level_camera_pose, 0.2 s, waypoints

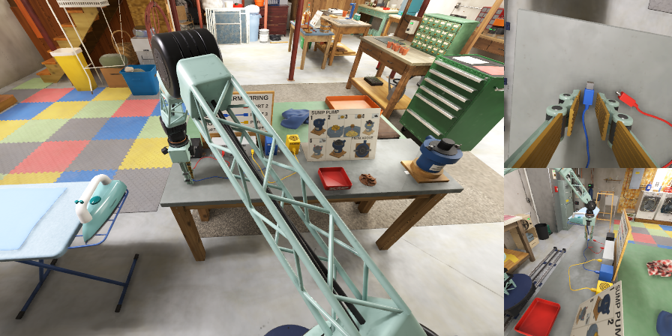R -337 798 749, 0 100 0, -9 0 100, 30. Camera 824, 0 69 72, 100 0 0
R416699437500600500491500600030

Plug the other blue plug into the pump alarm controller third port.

R416699437500600500492500600000
